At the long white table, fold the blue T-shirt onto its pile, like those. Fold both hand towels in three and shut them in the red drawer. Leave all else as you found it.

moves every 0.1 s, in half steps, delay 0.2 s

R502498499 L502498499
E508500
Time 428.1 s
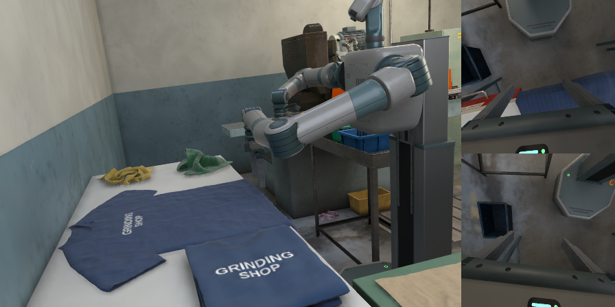C512 R557604689500600500511500401128e604521757 L517610599500600500511500401128e535550517

E529500
E560500
E594500
E624500
E646501
E657501
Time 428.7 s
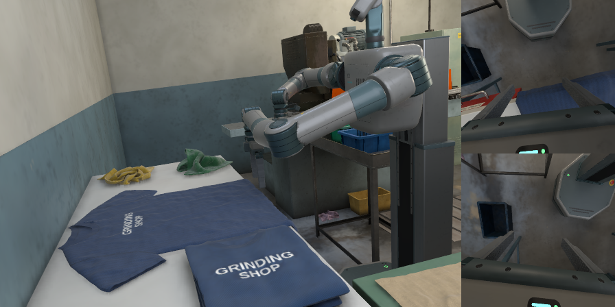C512 R557604689500600500511500401128e604521757 L516610599500600500511500401128e535550517

E657501
E645500
E623500
E592500
E556500
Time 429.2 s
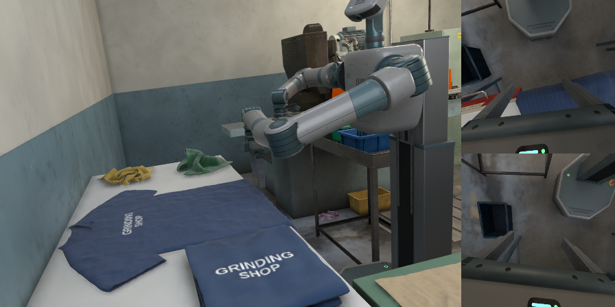C512 R557604689500600500511500401128e604521757 L516610599500600500511500401128e535550517

hold
hold
hold
hold
hold
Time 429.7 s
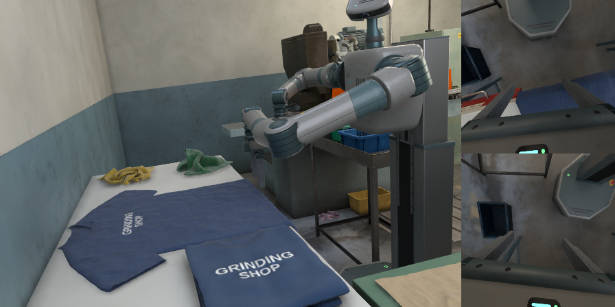C512 R557604689500600500511500401128e604521757 L516610599500600500511500401128e535550517

hold
L509484495
L516466488
L524442479
L532426472e491450473
L537418467e488428464
L539418460e489422460
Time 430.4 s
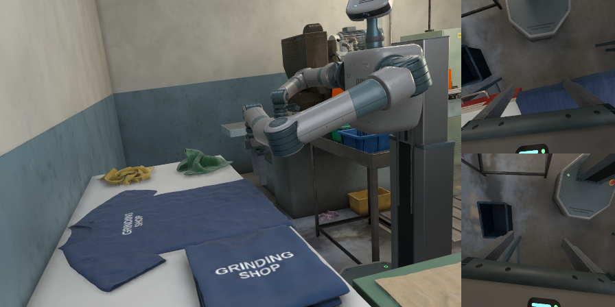C512 R556604689500600500511500401128e604521757 L519604598500600500511500401128e534546514

L542432454e495428452
L539446448e501434446
L538464441e508450439
L535476436
L535484427
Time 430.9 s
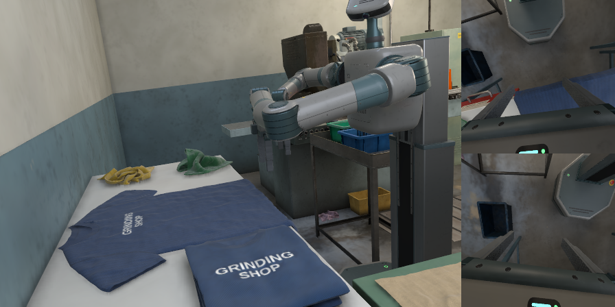C512 R557604689500600500511500401128e604521757 L526590589500600500511500401128e534532504

L534486423
L533486416
L531488409
L532490403
L532490400
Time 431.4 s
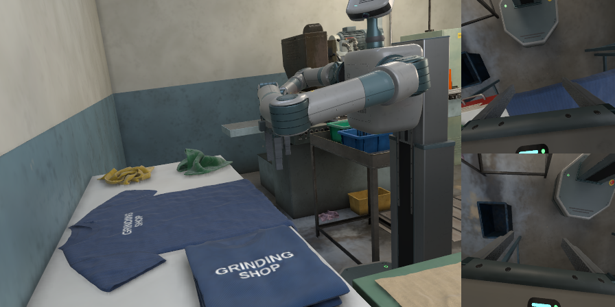C512 R556604689500600500511500401128e604521757 L532587576500600500511500401128e538530492

L532490397
L532492395
L533494393
L533494393
L533494393
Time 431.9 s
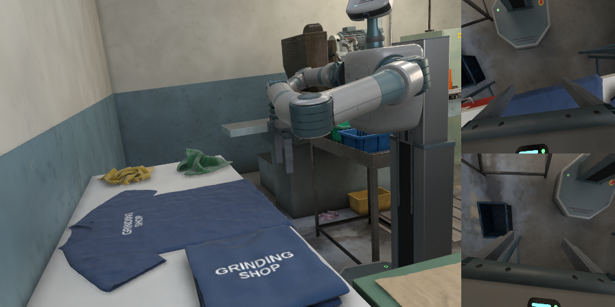C512 R556604689500600500511500401128e604521757 L539585554500600500511500401128e551528468

L533496396
L536496399
L539498402
L539498405
L540498409
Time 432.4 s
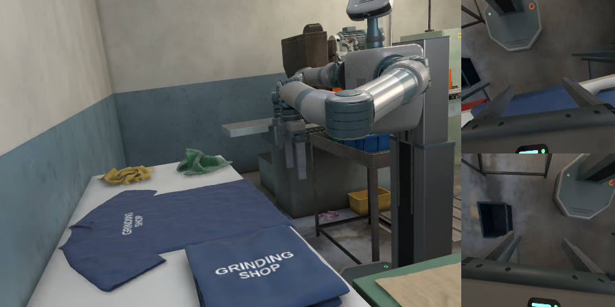C512 R557604689500600500511500401128e604520757 L545584532500600500511500401128e569527449

L541498410
L544498413
L547500413
L551500415
L551498415
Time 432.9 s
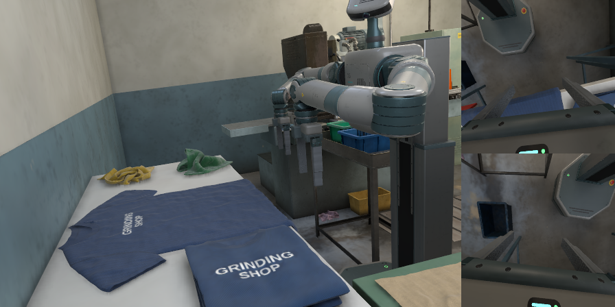C512 R557604689500600500511500401128e604521757 L554584514500600500511500401128e591525436

L552498416
L554498418
L558500419
L559498420
L561498419
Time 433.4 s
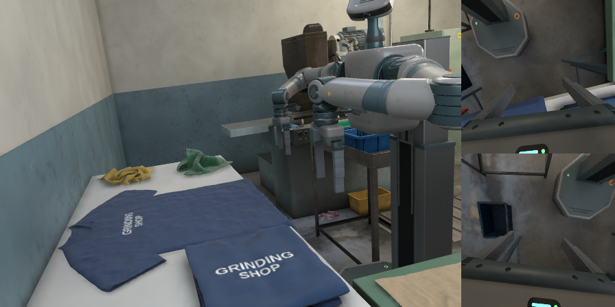C512 R557603688500600500511500401128e604521757 L564584496500600500511500401128e616522427

L562498421
L564498422
L565498423
L565498423
L568500423
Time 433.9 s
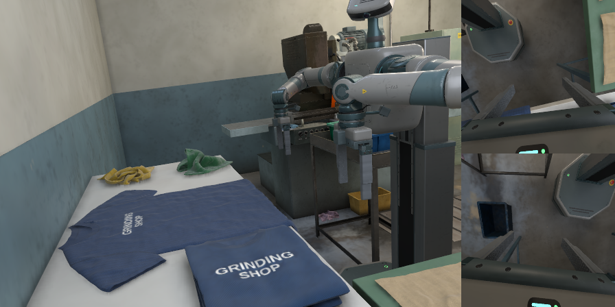C512 R557603688500600500511500401128e604521757 L576584480500600500511500401128e644515426

L568500423e624470525
L566498428e614474529
L562498435e604478530
L553498446
L543498458
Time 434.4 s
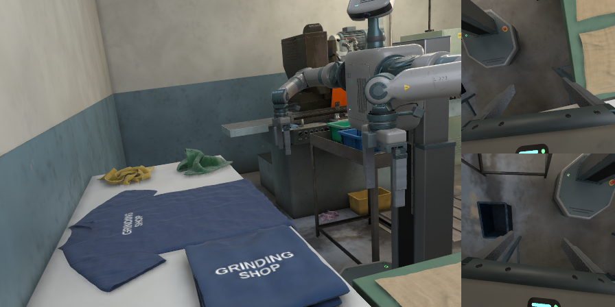C512 R557603688500600500511500401128e603521757 L589584465500600500511500401128e669509431

L527498474
hold
hold
hold
hold
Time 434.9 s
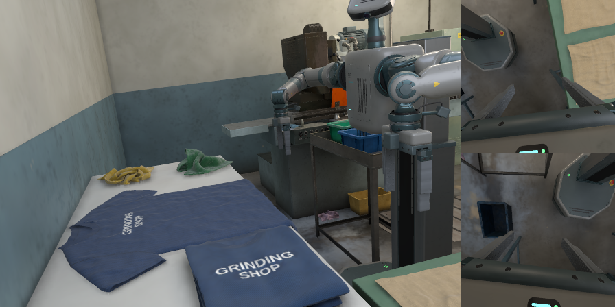C512 R557603688500600500511500401128e603521757 L596584458500600500511500401128e677507434

hold
hold
L504498501
hold
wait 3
R494488503500500500485
